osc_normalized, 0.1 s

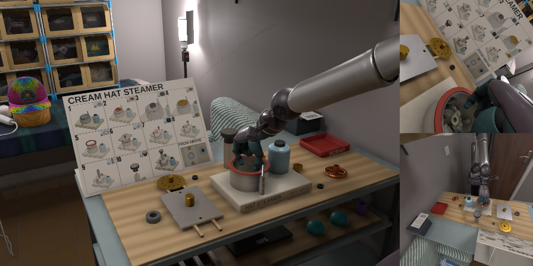R 541 120 97, 5 -13 -99, 97 24 1, 23, tips 15 20 125, 15 73 125, 6 43 74, -10 40 66, -21 39 60. Base. Camera -161 690 586, 79 -47 -40, -52 -85 -2

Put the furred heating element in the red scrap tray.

[-0.001, 0.001, -0.015, 0.000, 0.000, 0.000, 0.54, 0.005, 0.008, 0.000, 0.001, -0.016, 0.000, 0.000, 0.000, 0.000, 0.000, 0.000, 0.000, 0.000, 0.000, 0.000, 0.000, 0.000, 0.000]
